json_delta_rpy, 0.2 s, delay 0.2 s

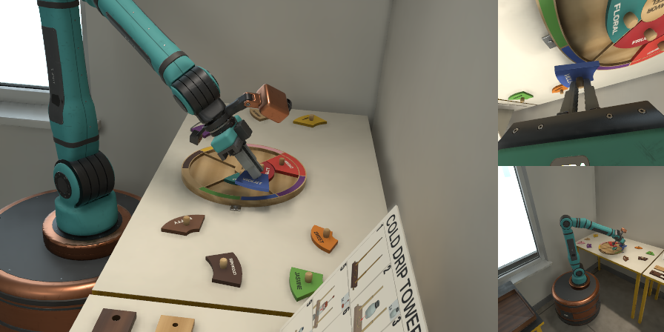R 629 -55 88, 60 20 -78, -27 96 5, 13. Base. Camera 1132 -1115 687, -39 80 -45, 88 46 6

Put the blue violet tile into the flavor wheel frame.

{"arm": {"position": {"x": -5.3, "y": 9.1, "z": -1.6}, "rotation": {"roll": 0.3, "pitch": 0.3, "yaw": 8.2}, "grip": 0.00}}
